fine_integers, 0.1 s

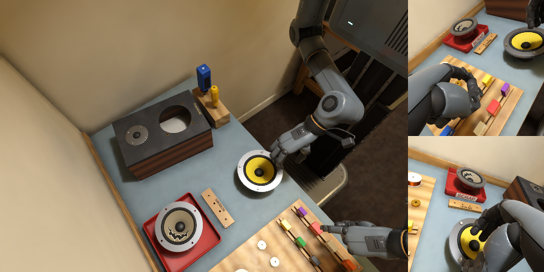R 346 33 172, 10 17 -98, 90 -44 1, 42, tips 17 18 124, 26 76 125, 6 76 125, -15 76 121. L 365 271 175, -26 -16 -95, -85 51 15, 0, tips 35 -77 95, 30 -110 121, 6 -40 64, -13 -38 59. Base. Camera 693 163 928, -22 -43 -87, -81 59 -9
34557,3264,17249,-25760,-16041,-2660,4165,1665,1782,12366,2619,7599,12466,560,7595,12456,-1521,7628,12102,36549,27133,17549,14215,-24469,40,0,3543,-7708,9451,2953,-11006,12060,560,-4022,6448,-1303,-3763,5912,0,0,0

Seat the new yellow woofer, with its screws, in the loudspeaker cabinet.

34500,3199,17251,-25759,-16043,-2664,4171,1671,1849,12368,2591,7606,12463,560,7635,12452,-1495,7639,12101,36525,27150,17559,14205,-24486,30,0,3539,-7757,9416,2958,-11082,12058,560,-4024,6438,-1284,-3767,5903,0,0,-1127
